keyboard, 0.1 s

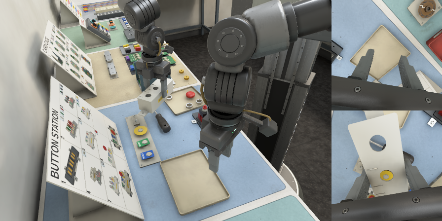R -72 481 716, -1 100 0, 87 1 -49, 58. L 94 446 363, 0 100 0, -65 0 -76, 46. Base. Camera 617, -5 62 78, 100 8 0

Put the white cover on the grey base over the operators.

R> d26 s10 q6 x9
